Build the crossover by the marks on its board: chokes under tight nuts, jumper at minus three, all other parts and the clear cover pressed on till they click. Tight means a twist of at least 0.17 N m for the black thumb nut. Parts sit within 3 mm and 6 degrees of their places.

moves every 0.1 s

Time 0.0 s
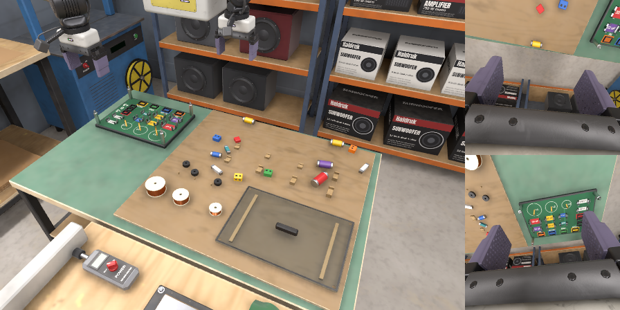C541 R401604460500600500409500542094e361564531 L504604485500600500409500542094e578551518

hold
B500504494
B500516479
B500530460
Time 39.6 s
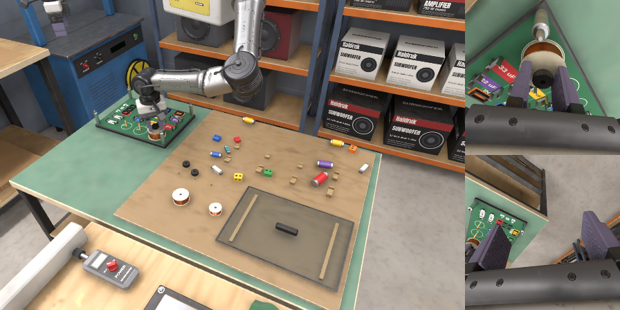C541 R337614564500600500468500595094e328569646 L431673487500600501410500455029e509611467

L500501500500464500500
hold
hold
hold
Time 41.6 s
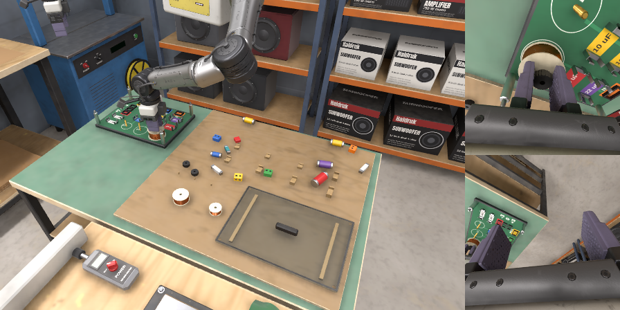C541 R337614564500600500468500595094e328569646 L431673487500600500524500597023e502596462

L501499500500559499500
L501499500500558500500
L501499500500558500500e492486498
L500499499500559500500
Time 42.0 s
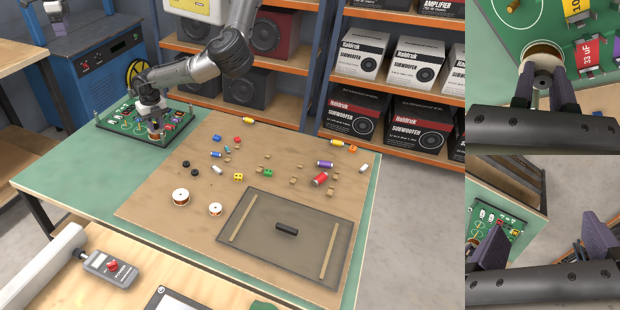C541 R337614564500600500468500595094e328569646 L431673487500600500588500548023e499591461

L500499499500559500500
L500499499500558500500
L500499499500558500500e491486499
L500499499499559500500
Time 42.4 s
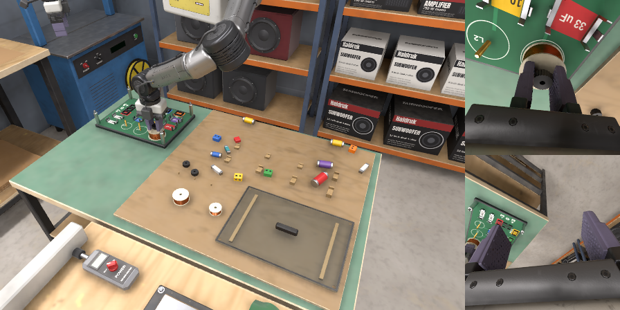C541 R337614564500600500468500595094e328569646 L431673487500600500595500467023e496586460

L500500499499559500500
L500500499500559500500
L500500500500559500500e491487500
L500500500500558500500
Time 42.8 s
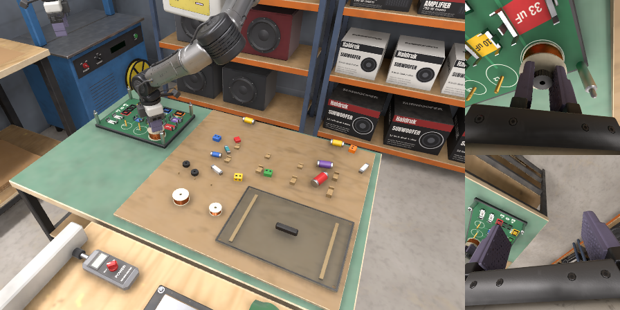C541 R337614564500600500468500595094e328569646 L431673487500600500539500408023e493581460

L500500500500558500500
L500500500500555500500
L500500500500536500500
hold
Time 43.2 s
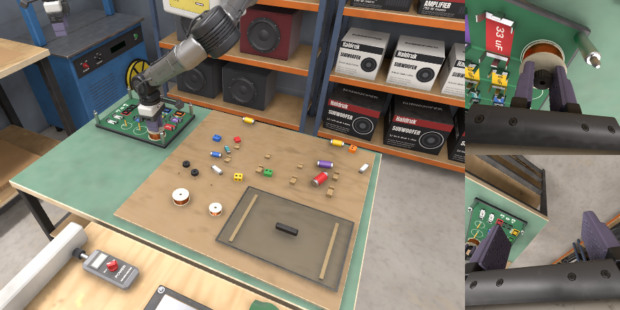C541 R337614564500600500468500595094e328569646 L431673487500600500470500405023e490577460

L500499500500502500500
hold
L500499500500500500510
L500499500500500500506
hold
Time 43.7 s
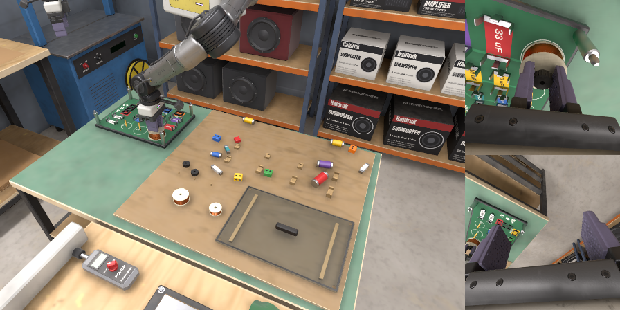C541 R337614564500600500468500595094e328570646 L431673487500600500468500405023e490577460

hold
L500500500500496500500
L500501500500477500500e501502500
L500501500500456500500
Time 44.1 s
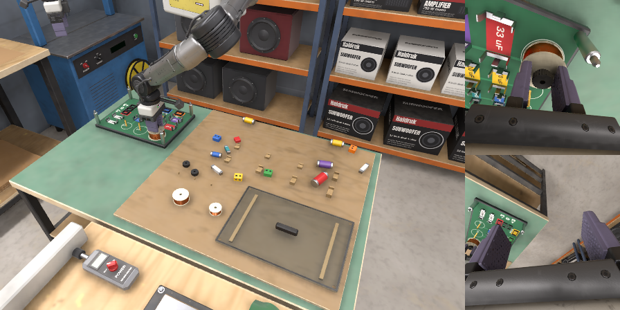C541 R337614564500600500468500595094e328569646 L431673487500600500480500402029e490577460

L500500500500444500500
L500500500500442500500
L500500500500442500500e506510500
L500500500500441500500
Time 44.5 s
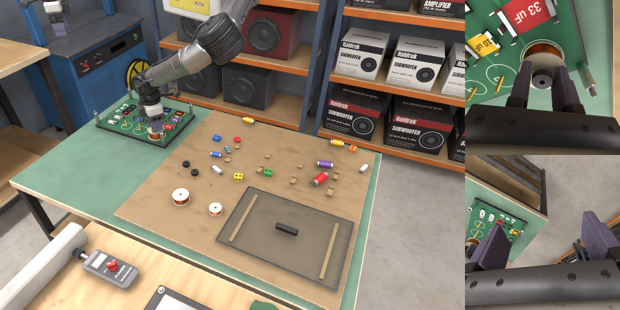C541 R337614564500600500468500595094e328569646 L431673487500600500548500412029e494582460

L500500500500441500500
L500500500500441500500
L500500500500442500500
L500500500500442500500e506510501
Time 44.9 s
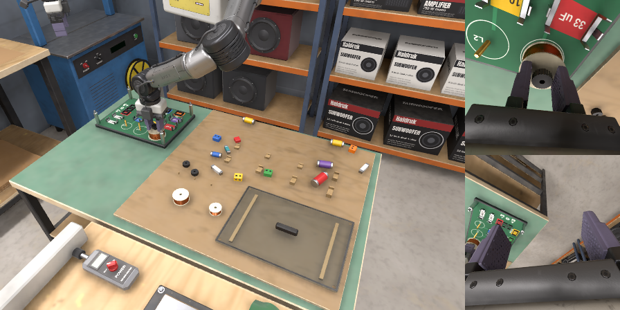C541 R337614564500600500468500595094e328569646 L431673487500600500597500476029e497587460

L500500500500442500500
L500500500500441500500
L500501500500441500500
L500500500500441500500e506512502
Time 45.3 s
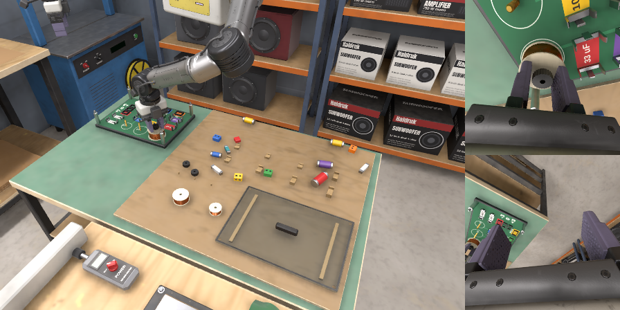C541 R337614564500600500468500595094e328569646 L431673487500600500577500564029e500592461

L500500500500442500500
L500500500500442500500
L500501501500442500500e506512503
L500500500500441500500
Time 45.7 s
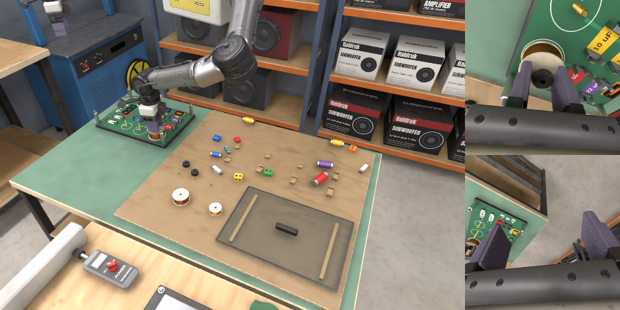C541 R337614564500600500468500595094e328569646 L431673487500600500505500600029e503597462

L500499500500441500500
L501500500500441500500
L500501500500442500500e506512504
L500500500500442500500
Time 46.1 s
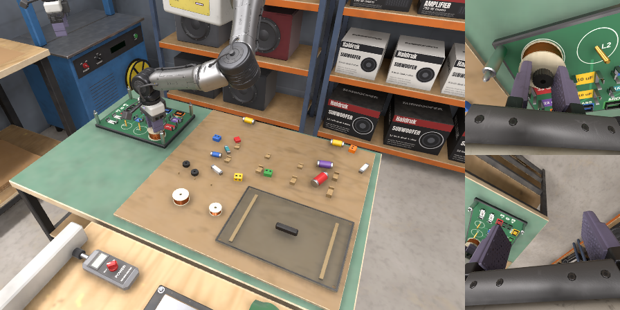C541 R337614564500600500468500595094e328569646 L431673487500600500429500570029e505603464

L499500500500442500500
L500501501500441500500e506514505
L500501501500441500500
L500499500500442500500
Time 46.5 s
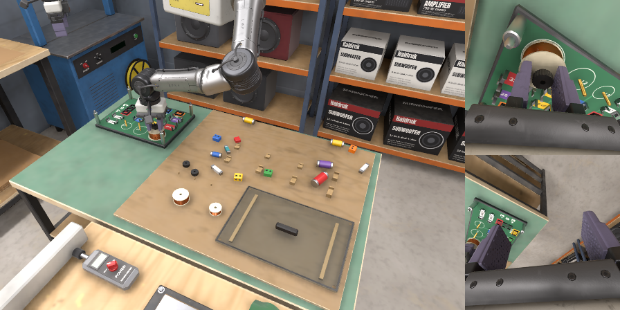C541 R337614564500600500468500595094e328570646 L431673487500600500400500505029e507608466

L500500500500442500500e506513506
L500500500500445500471
L500500500499464500500
L500500500
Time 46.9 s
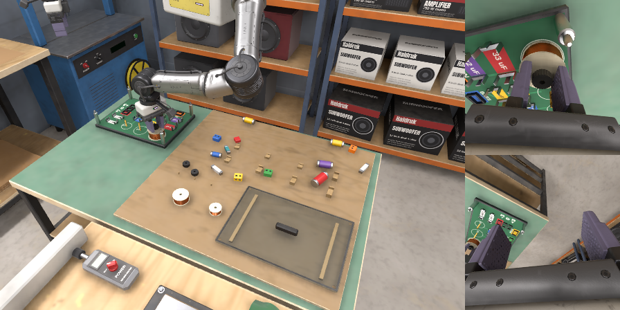C541 R337614564500600500468500595094e328569646 L431673487500600500428500431029e509613468

L500500500500498500500
hold
hold
L500500500500504500500
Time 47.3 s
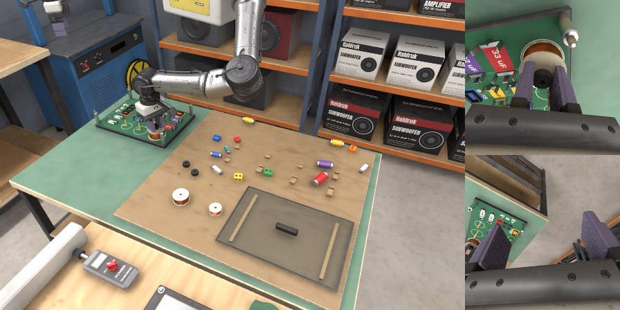C541 R337614564500600500468500595094e328569646 L431673487500600500429500430023e509614469

L500500500500523500500
L500500500500544500500e496488494
L500500500500556500500
L500500500500558500500
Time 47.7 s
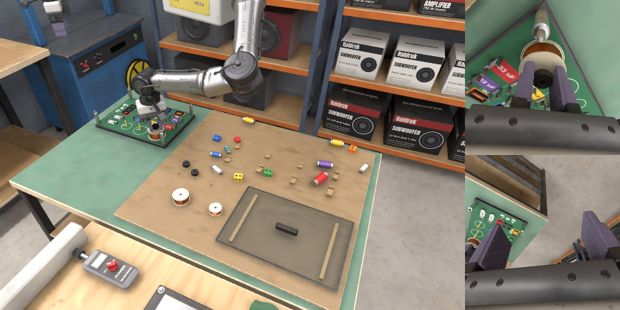C541 R337614564500600500468500595094e328569646 L431673487500600500407500464023e508610467

L500500500500559500500e495484493
L500500500500559500500
L500500500500559500500
L500500500500558500500e494486495
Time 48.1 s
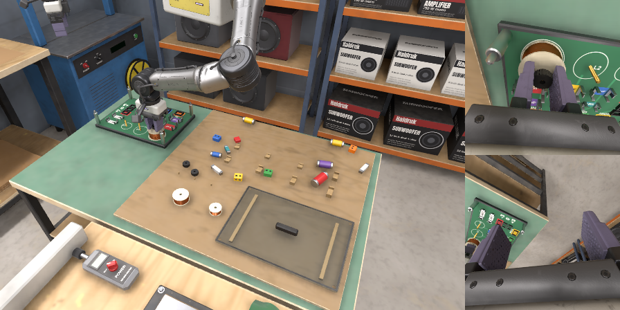C541 R337614564500600500468500595094e328569646 L431673487500600500416500554023e506604464

L500500500500558500500
L500500500500559500500
L500500500500559500500e493486496
L501500500500558500500
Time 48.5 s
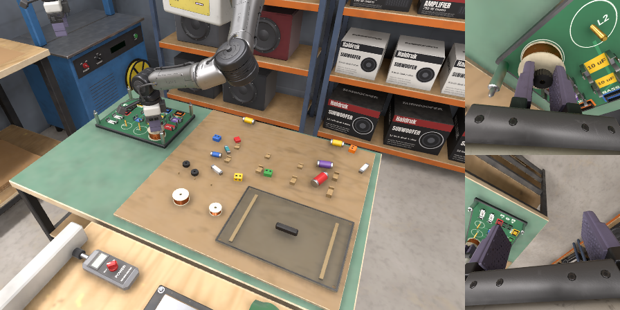C541 R337614564500600500468500595094e328569646 L431673487500600500473500596023e503598462

L501500500500558500500
L500500500500559499500
L500500500500559499500e491486497
L500500500500559499500
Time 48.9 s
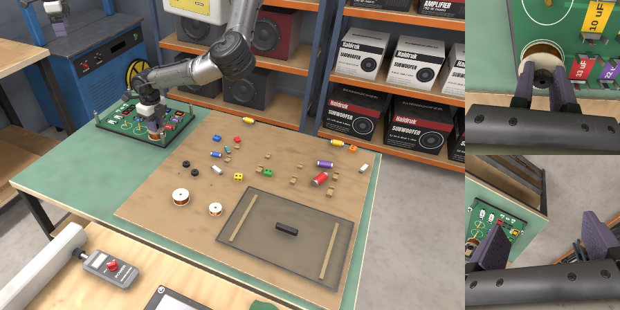C541 R337614564500600500468500595094e328569646 L431673487500600500552500585023e501593461

L500500500500559500500
L500500500500558500500e492486498
L500500500500558500500
L500500500500559500500
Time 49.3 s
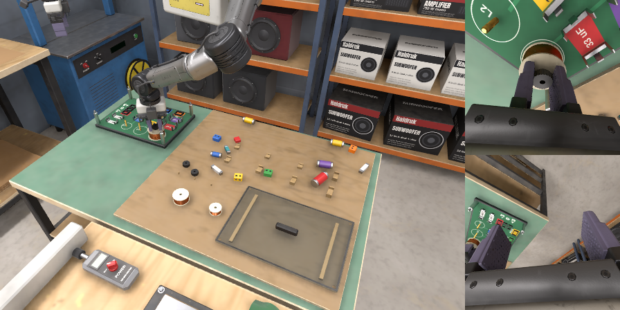C541 R337614564500600500468500595094e328569646 L431673487500600500600500509023e497588460

L500500500500559500500
L500500500500559500500e490488500
L500500500500559500500
L500500500500558500500
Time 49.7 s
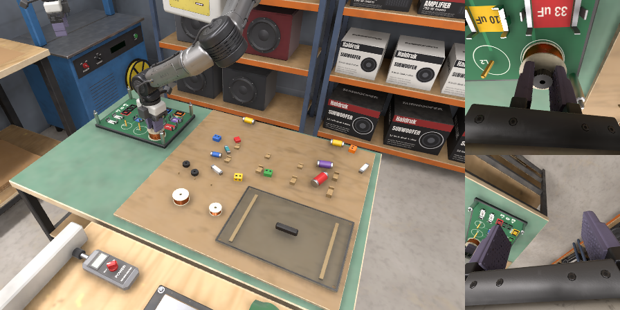C541 R337614564500600500468500595094e328569646 L431673487500600500573500432023e494583460

L500500500500558500500e492488500
L500500500500559500500
L500500500499559500500
L500500500499555500500e492490501
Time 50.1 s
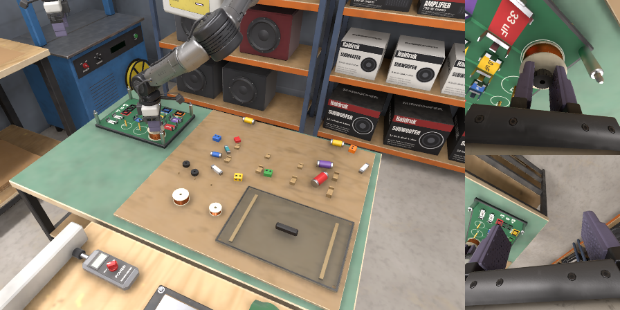C541 R337614564500600500468500595094e328570646 L431673487500600500509500400023e491578460

L500500500500536500500
hold
hold
hold
L500500500500500500510
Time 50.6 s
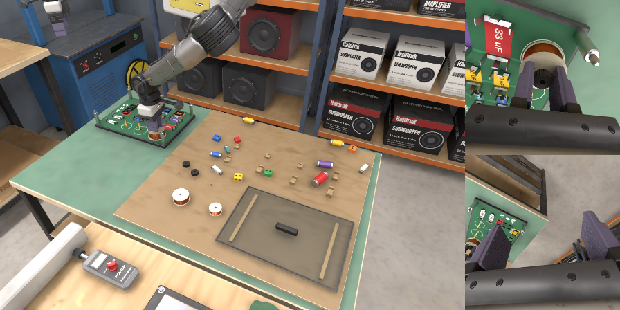C541 R337614564500600500468500595094e328570646 L431673487500600500468500405023e490577460

L500500500500500500506
hold
hold
hold
hold
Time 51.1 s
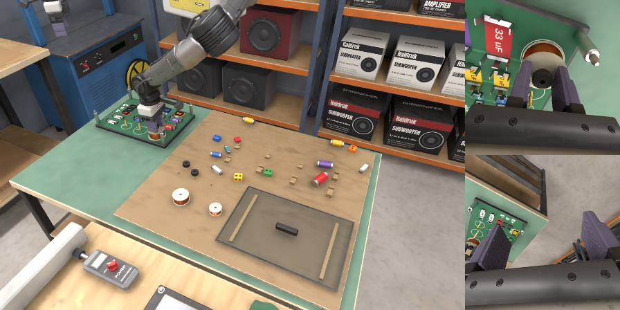C541 R337614564500600500468500595094e328570646 L431673487500600500468500405029e490577460

L500500500500488500500
L500500500500467500500e502504500
L500500500500451500500
L500500500500444500500
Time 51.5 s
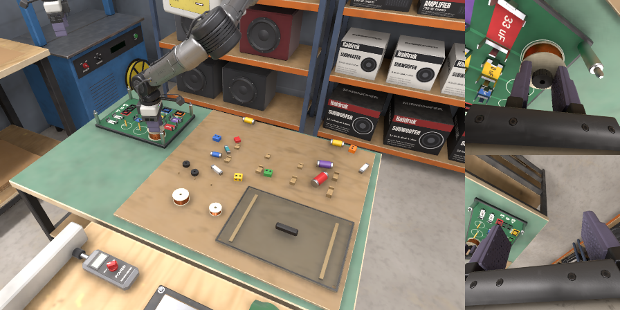C541 R337614564500600500468500595094e328569646 L431673487500600500497500400029e491578460

L500501500500443500500
L500500500500444500500
L500500500500444500500e507510500
L500500500500444500500
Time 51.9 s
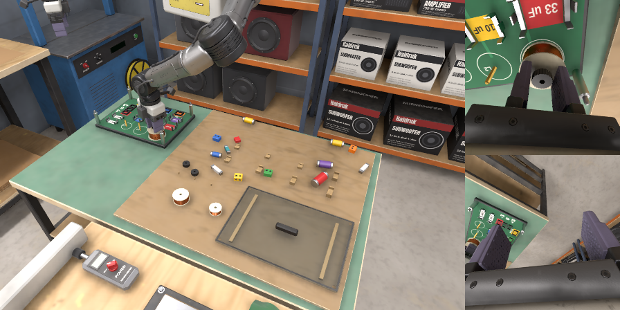C541 R337614564500600500468500595094e328569646 L431673487500600500576500435029e495583460

L500500500500443500500
L500500500500443500500
L500500500500444500500e506510501
L500500500500444500500
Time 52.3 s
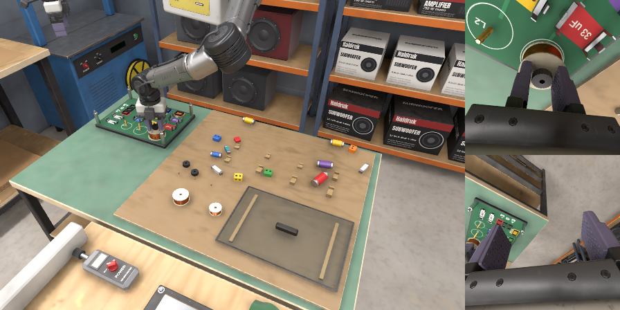C541 R337614564500600500468500595094e328569646 L431673487500600500599500510029e498588460

L500500500500444500500
L501500500500443500500
L500500500500443500500e505511502
L500500500500444500500
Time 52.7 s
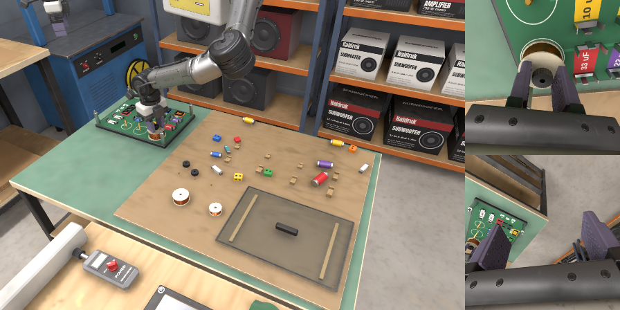C541 R337614564500600500468500595094e328569646 L431673487500600500562500579029e501593461

L500500500500456500471
L500500501500477500500
hold
hold
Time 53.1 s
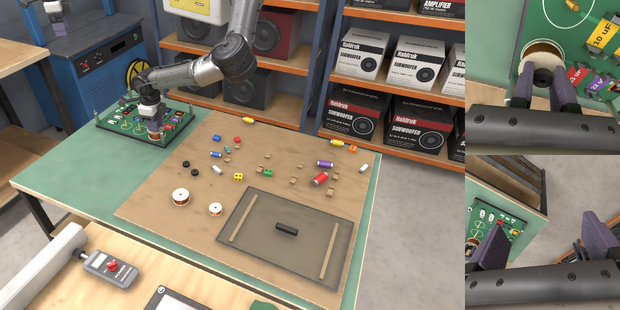C541 R337614564500600500468500595094e328569646 L431673487500600500526500597023e502596462

hold
hold
L500500500500512500500
L500500500500533500500
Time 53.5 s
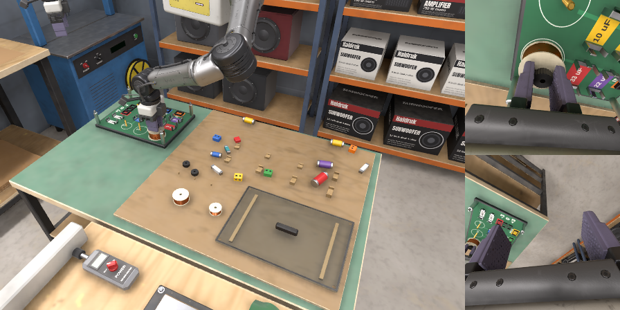C541 R337614564500600500468500595094e328569646 L431673487500600500537500593023e502595462

L500500500500550500500e492488498
L500500500500556500500
L500500500500556500500
L500500500500556500500e491486498
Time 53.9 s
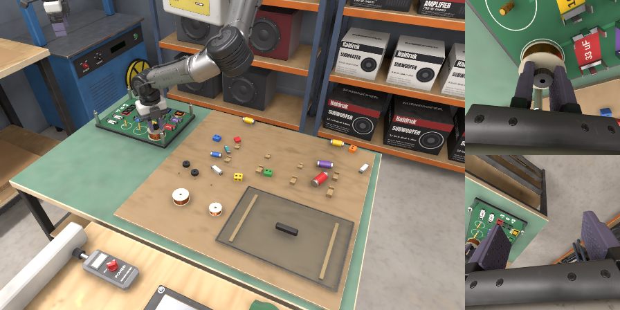C541 R337614564500600500468500595094e328569646 L431673487500600500592500540023e499591461

L500501500500556500500
L500501500500556500500
L500501501499556500500
L500501501499557500500
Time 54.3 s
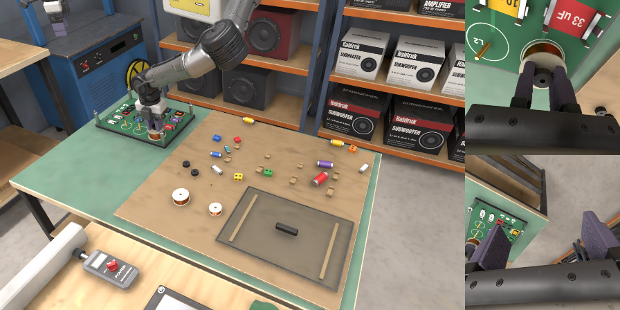C541 R337614564500600500468500595094e328570646 L431673487500600500596500472023e496586460

L500501501500557500500e490487500
L500501500500557500500
L501501500500557500500
L501501500500557500500
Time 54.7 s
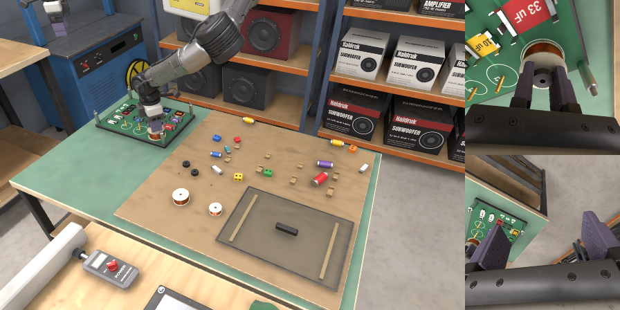C541 R337614564500600500468500595094e328570646 L431673487499600500538500407024e493581460

L501501500500557500500
L500500500500557500500e491488501
L500500500499545500500
L499500500500525500500
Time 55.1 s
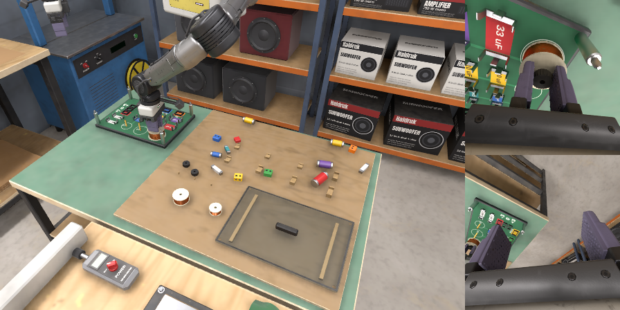C541 R337614564500600500468500595094e328569646 L431673487500600500471500404023e490577460

L500500500
L500500500500502500500
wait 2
L500500500500501500510
L500500500500501500506
hold
